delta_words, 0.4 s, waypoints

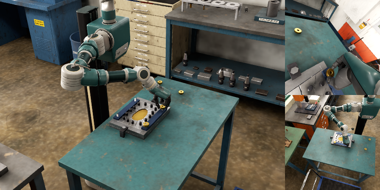R 78 932 1363, 0 100 0, 100 0 -5, 11, tips 15 29 124, 16 65 125, 6 45 63, -10 43 56, -22 42 51. Base. Camera 993, -1 53 85, 100 3 0

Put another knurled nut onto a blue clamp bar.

R away 1 cw 41 close 11t502516495i502484495m500500500r500500500l500500500
